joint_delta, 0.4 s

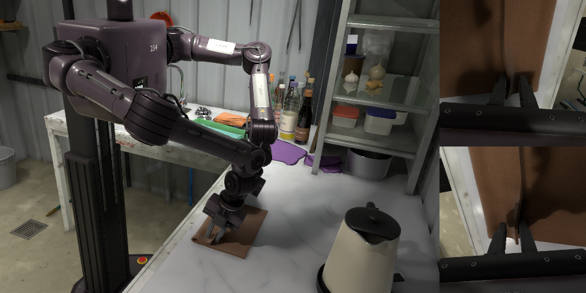R joints 81 15 -116 76 -70 14 58, 418 -83 26, -32 -2 -95, 95 5 -32, 20. L joints 88 18 -127 84 -59 19 69, 406 111 26, -32 -1 -95, -94 -6 32, 20. Torso joints 773. Camera 753 -802 676, -38 83 -42, 90 44 5

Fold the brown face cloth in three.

R518525493556554408534500 L516524501551535388526500 T502
